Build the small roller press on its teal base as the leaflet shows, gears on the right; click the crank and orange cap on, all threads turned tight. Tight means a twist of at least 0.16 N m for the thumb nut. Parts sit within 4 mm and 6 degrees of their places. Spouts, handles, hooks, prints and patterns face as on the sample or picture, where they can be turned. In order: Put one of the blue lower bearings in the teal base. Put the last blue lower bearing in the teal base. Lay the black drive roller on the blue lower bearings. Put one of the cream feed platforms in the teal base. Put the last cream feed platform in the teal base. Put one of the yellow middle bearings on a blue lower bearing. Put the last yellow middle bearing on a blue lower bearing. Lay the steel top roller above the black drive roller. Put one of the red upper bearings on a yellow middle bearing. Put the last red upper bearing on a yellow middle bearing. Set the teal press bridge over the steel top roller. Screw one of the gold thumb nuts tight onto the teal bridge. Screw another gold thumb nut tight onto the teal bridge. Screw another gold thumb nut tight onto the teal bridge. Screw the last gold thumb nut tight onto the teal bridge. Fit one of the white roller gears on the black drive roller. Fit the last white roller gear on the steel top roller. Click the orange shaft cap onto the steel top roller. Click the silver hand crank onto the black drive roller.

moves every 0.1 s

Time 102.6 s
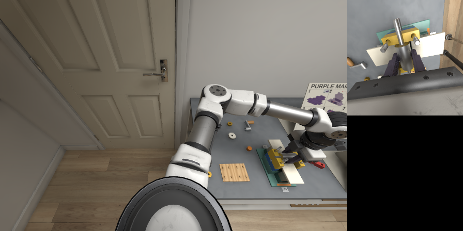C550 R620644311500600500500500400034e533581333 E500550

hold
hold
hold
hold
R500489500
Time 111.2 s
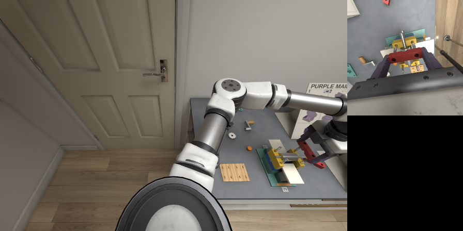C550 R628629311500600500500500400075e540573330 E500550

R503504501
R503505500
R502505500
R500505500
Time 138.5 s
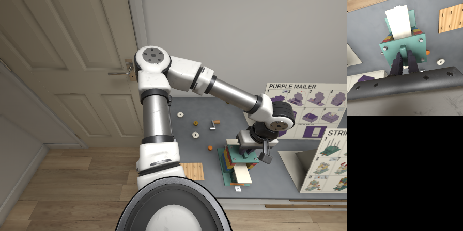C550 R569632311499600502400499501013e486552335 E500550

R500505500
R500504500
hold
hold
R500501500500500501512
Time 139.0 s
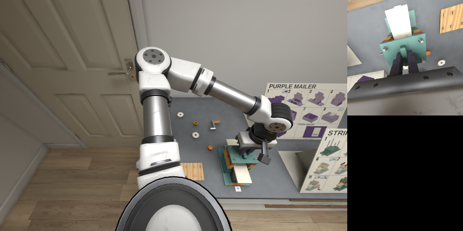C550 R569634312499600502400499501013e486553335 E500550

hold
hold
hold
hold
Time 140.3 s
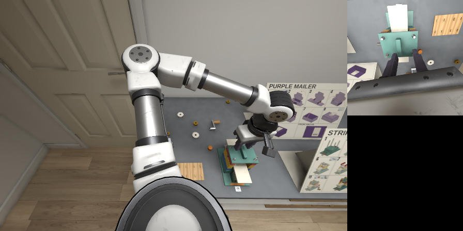C550 R564624314499600501403499478044e478551333 E500550

R463496519501457500500
R461496519501455499500
R461496519500454499500e456504481
R460496520500454500500e458510481
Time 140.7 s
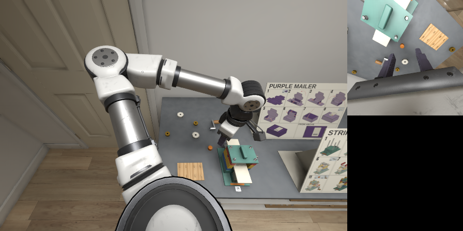C550 R548623323499600502436501423050e459549325 E500550

R461496521500454500500e462503478
R461496520500454500500
R464496518501457500500
R466497517501460500500
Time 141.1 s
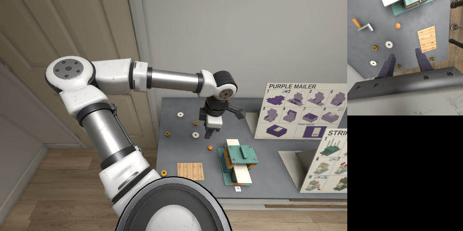C550 R531621331499600501497501400050e444549315 E500550

R470498515500465500500e477504481
R472498513500467500500e477514484
R470500511500463500500e479508481
R465502510500458500500
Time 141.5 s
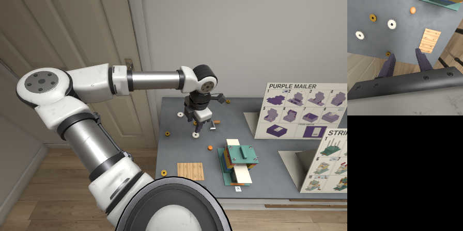C550 R519620336499600501549501413050e435551306 E500550

R462504507501456500500
R462507503501455500500
R464511499500456500500
R466513496500458500500
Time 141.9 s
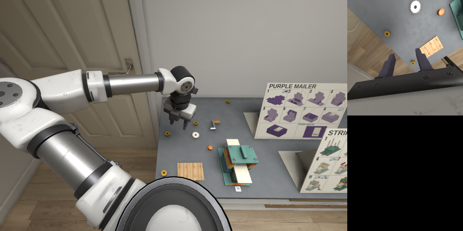C550 R505622338499600501588501453050e426548294 E500550

R469513493500463500500
R473512492500467500500
R471514491500465500500e485509474
R467517489500460500500e480521469
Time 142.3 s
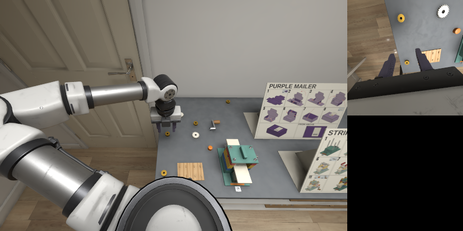C550 R490629335499600500599501513050e420549282 E500550

R464519487500456500500e481518465
R463518488500454500500e486507464
R462518488500454500500e490503465
R462519487500454500500e492504465
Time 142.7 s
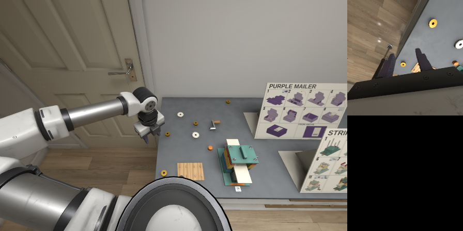C550 R474637330500600500570500571050e414554267 E500550

R462519487500454500500
R463519488500455500500
R465517488500457500500
R468516489500461501500
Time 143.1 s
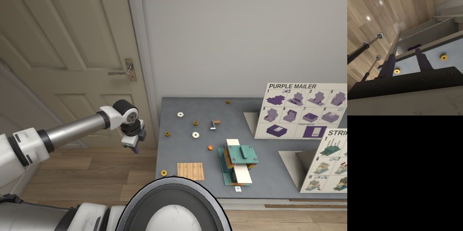C550 R459645324501600500512500599050e412556254 E500550

R474512492500469501500
R482509494500478500500
R491505497500488500500
R497501499
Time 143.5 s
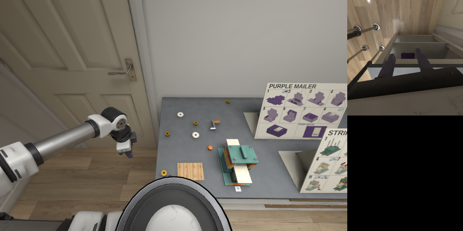C550 R451649322500600500477500597050e411557248 E500550

hold
hold
hold
B498496500
B494489500
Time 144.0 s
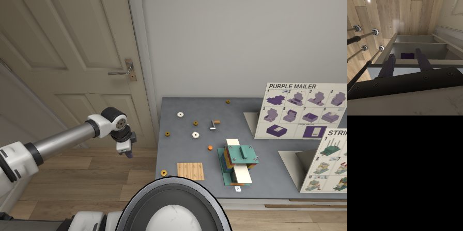C550 R451649322500600500477500597050e412557247 E500550

B489480499
B485472499
B482466499
B480463499
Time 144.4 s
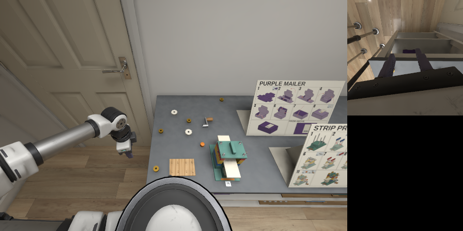C550 R451649322500600500477500597050e411557247 E500550

B479462499
R500500500 B479462499
B480464499
B483468499
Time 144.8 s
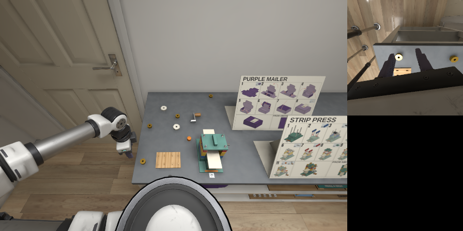C550 R451649322500600500477500597050e411557248 E500550

B486475500
B490482500
B495491500
hold
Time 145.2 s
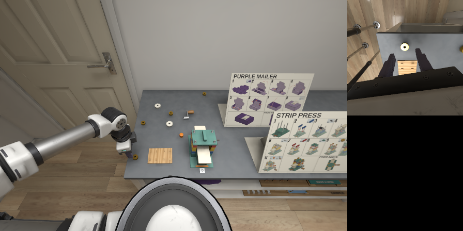C550 R451649322500600500477500597050e411557248 E500550

hold
R501509500 B500500500
R503517499
R504523499
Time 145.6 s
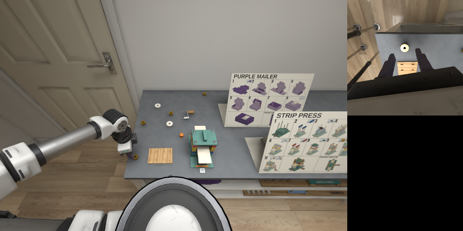C550 R451652322500600500477500597050e411559249 E500550

R503525500500501500500
R501525500
R500523499
R501520499
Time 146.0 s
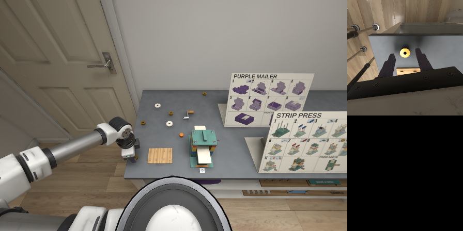C550 R452661321500600500478500598050e410565252 E500550

R500518500
R499511501
R500504500
hold
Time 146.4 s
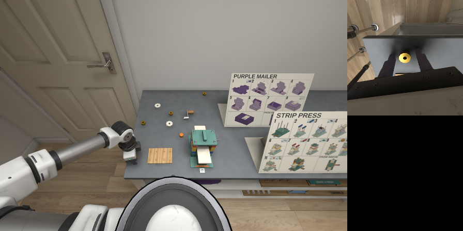C550 R452668322500600500478500598050e410568253 E500550

hold
R500498500500500500460
R501497499500500500460
R501498499500500500460
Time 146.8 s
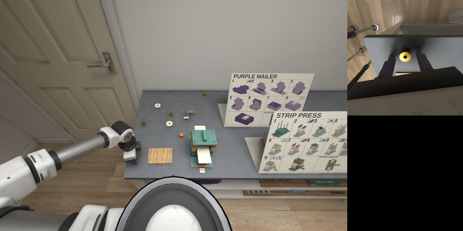C550 R452667321500600500478500598050e410568253 E500550

hold
R500500500500500500460
R500500500500500500468
hold
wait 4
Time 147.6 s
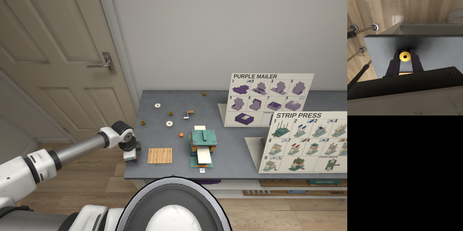C550 R453667321500600500478500598026e410568253 E500550

R500488500
R501476500
R505465501500501500500
R512460502500503500500
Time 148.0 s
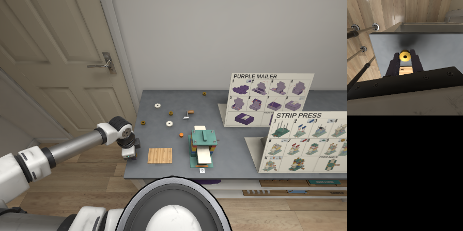C550 R453658321500600500479500598026e410562251 E500550

R526460504499506500500
R540463506499509499500
R548466508500511500500
R550468509500512500500
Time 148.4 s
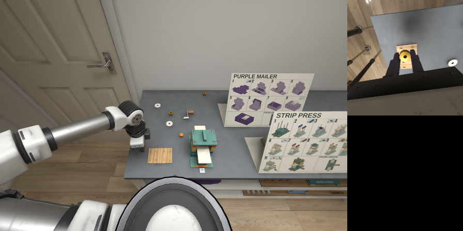C550 R468642324500600500490500600026e413553259 E500550

R551469508500512499500
R552471508500512499500
R553474509500512500500
R554476509500512500500e521492550
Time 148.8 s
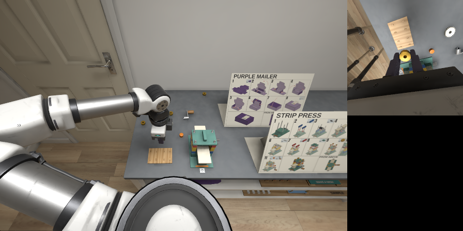C550 R490629327500600500508500600026e419547277 E500550

R556480509500512499500e522503552
R557485509500513499500e525514556
R555490509500512500500e530511555
R553493509500511500500
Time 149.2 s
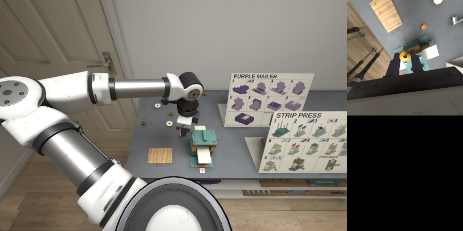C550 R513622331500600500526500596026e430549300 E500550

R549497508500510499500
R547500507500510499500
R549501508500510499500
R551503509500511500500
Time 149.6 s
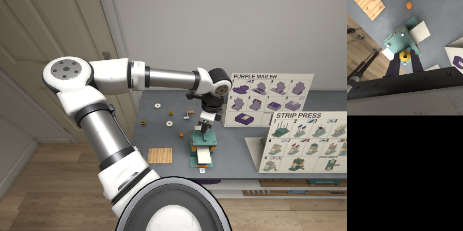C550 R534622334500600500540500591026e447549317 E500550

R540509507500510500500
R525513504501508500500
R510509502
R503503500
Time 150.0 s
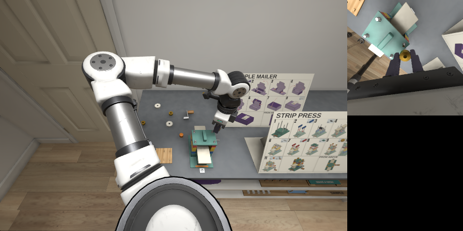C550 R547626336499600500551500586026e459551325 E500550

hold
hold
hold
R497501501
R496502502
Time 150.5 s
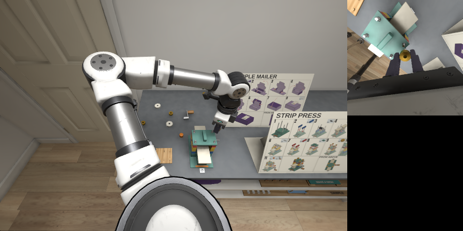C550 R546626336500600500550500586026e458551325 E500550

R495503502
R495503502
R496503502
R496503502
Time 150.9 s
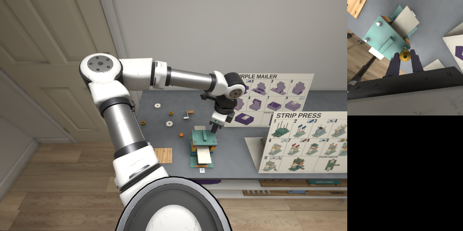C550 R544628337500600500550500586026e457552325 E500550

R496504502e494506499
R498505501
R499505501
R500505500
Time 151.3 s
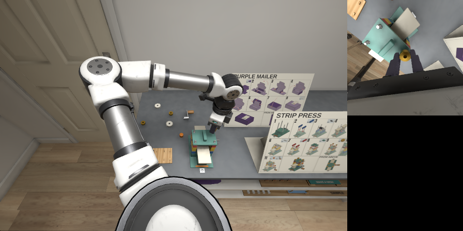C550 R543630338500600500550500586026e456554325 E500550

R500506500
R500506500
R500506500
R500505500
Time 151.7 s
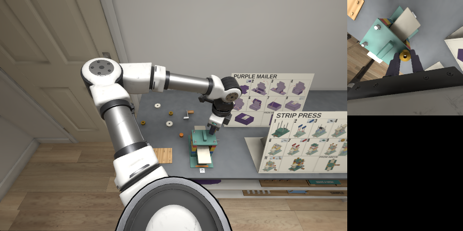C550 R543632338500600500550500586026e456555325 E500550

R500500500
hold
hold
hold
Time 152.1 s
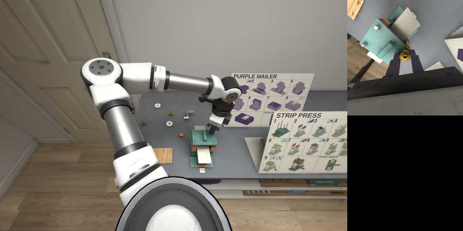C550 R543632338500600500550500586026e456555325 E500550

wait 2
R500500500500500500504
hold
R500500500500505500500
R500500500500524500500
R500500500500544500500
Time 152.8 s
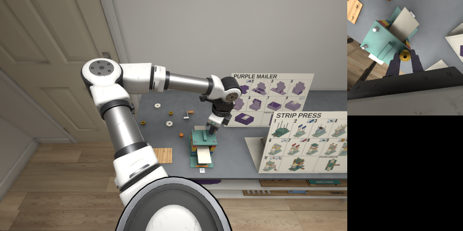C550 R543632338500600500556500583026e456556325 E500550

R500500500500553500500
R500500500499554500500
R500500500499554500500
R500500500499555500500
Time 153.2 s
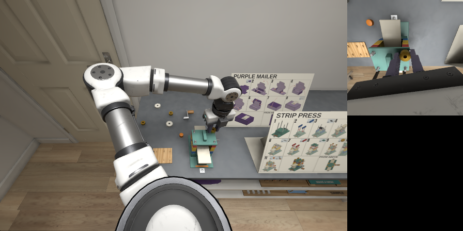C550 R543632338500600500599500512026e455559326 E500550

R500500500500555500500
R500500500500554500500
R500500499499554500500
R500500499499555500500
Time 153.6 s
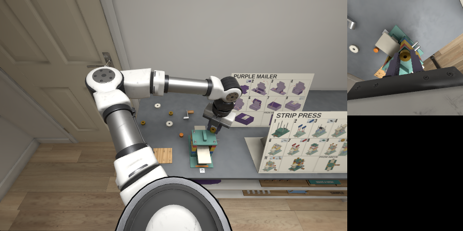C550 R543632338499600500578500437026e455562326 E500550

R500500499500555500500
R500500500500555500500e498510501
R500500500499555500500
R499500500499554500500
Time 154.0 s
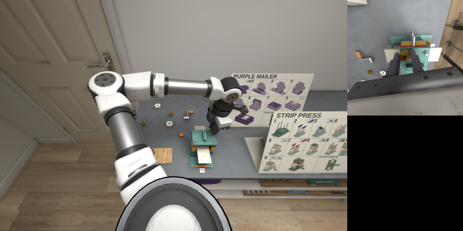C550 R543632338499600500509500400026e455565327 E500550

R499500500499554500500
R499500500499555500500
R500500500499555500500
R500500500500554500500
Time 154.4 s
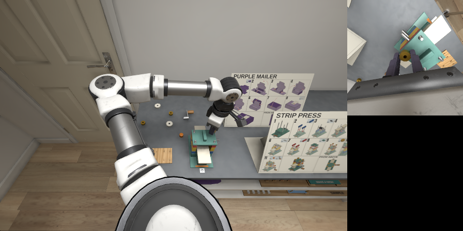C550 R543632338499600500435500424026e454568327 E500550

R499500500500554500500
R499500500499555500500
R499500500500555500500
R500500500500554500500
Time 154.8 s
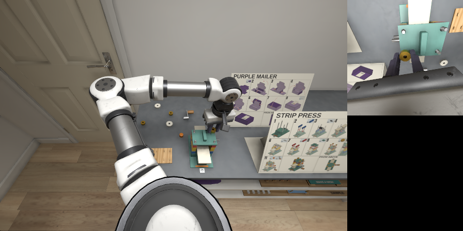C550 R543632338500600500400500493026e454569327 E500550

R500500500500554500500
R500500500500555500500
R500500500500555500500
R500501500500550500510
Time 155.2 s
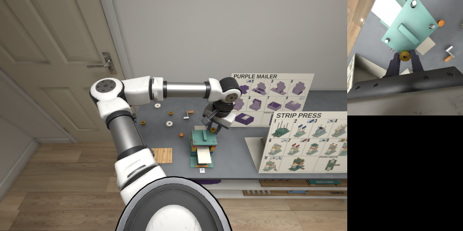C550 R543632338500600500425500567026e454571327 E500550

R500501500500531500509
hold
hold
hold
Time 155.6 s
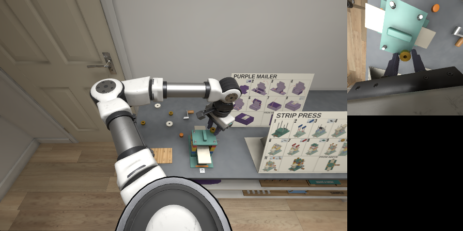C550 R543632338500600500446500584035e454571327 E500550

R500500500
R500499500500495500500
R500499500500476500500e500500500
R500500500500456500500
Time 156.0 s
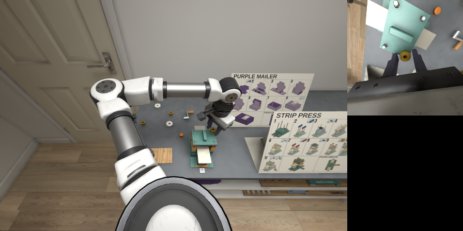C550 R543632338500600500441500581035e454571327 E500550

R500500500500446500500
R500500500500445500500e500498500
R500500500500445500500
R500500500500445500500
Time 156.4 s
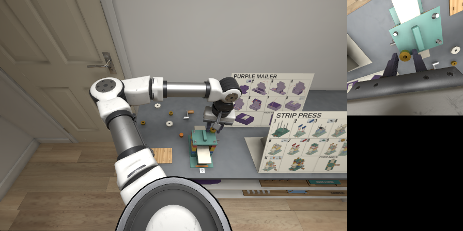C550 R543632338500600500400500507035e454570327 E500550

R500500500500445501500
R500500500500445500500
R500500500500445500500e500499500
R499500500500445500500
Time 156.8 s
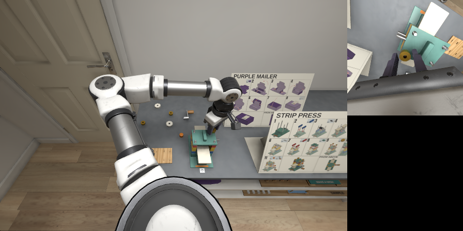C550 R543632338499600500426499433035e454568327 E500550

R500500500500445500500
R500500500501445500500
R500500500501445500500
R500500500500445500500
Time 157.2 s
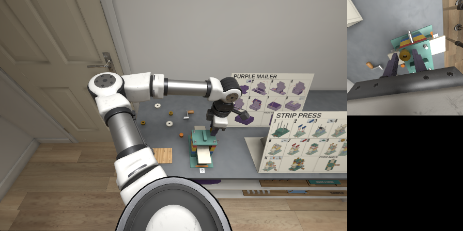C550 R543632338499600500487500401035e455566327 E500550

R500500500500445500500
R500500500500445500500e499496499
R500500499500445500500
R500500500500445500500
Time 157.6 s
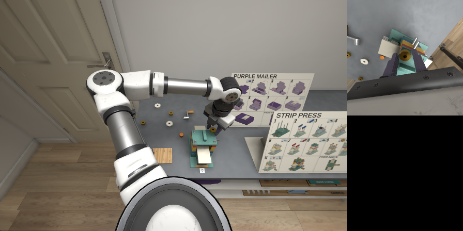C550 R543632338499600499570500429035e455563326 E500550

R500500500500445500500
R500500500500445500500e500495499
R500500500500445500500
R500500500501445500500
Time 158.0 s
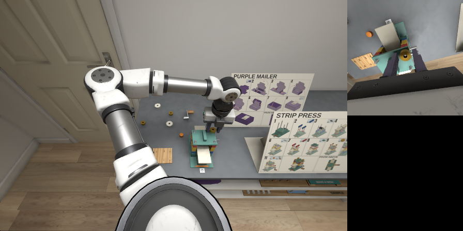C550 R543632338500600499600500501035e455561326 E500550

R500500500501445500500
R500500500500445500500
R500500500500445500500e501493499
R500500501500450500500
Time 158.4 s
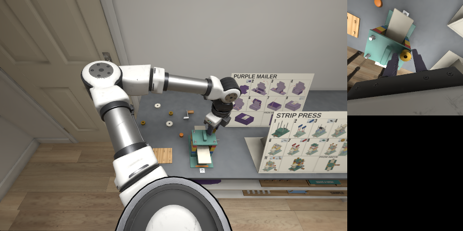C550 R543632338500600500568500573035e455557325 E500550

R501500500500469500500
hold
R500500500
R499500500500500500500
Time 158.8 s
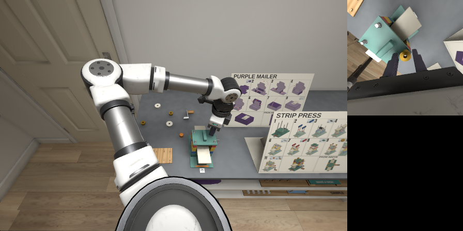C550 R543632338500600500546500589035e456555325 E500550

hold
hold
R500500500500500500486
hold
hold
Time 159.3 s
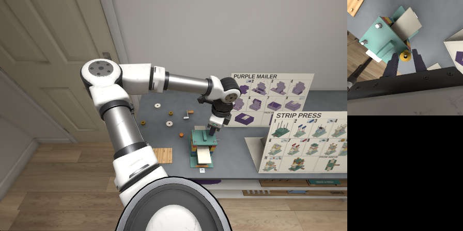C550 R543632338500600500546500589033e456555325 E500550

hold
hold
hold
R500500500500505500493
R500500500500525500504
